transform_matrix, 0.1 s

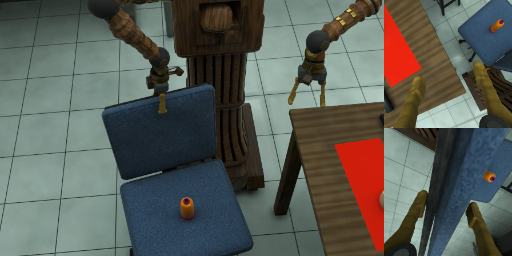R 298 -239 869, 10 -9 -99, 97 21 8, 74. L 443 260 983, 38 -10 -92, -23 -97 1, 90. Camera 1376 -153 2183, -58 2 -81, 8 100 -4
right matrix: -0.204 0.974 0.100 0.298 0.973 0.213 -0.092 -0.239 -0.111 0.078 -0.991 0.869; gripper: 0.074
left matrix: 0.894 -0.231 0.383 0.443 -0.210 -0.973 -0.098 0.260 0.395 0.007 -0.919 0.983; gripper: 0.090

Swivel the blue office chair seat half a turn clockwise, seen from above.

right matrix: -0.036 0.995 0.092 0.291 0.996 0.028 0.081 -0.196 0.078 0.094 -0.992 0.871; gripper: 0.068
left matrix: 0.903 -0.198 0.381 0.433 -0.182 -0.980 -0.079 0.303 0.389 0.002 -0.921 0.987
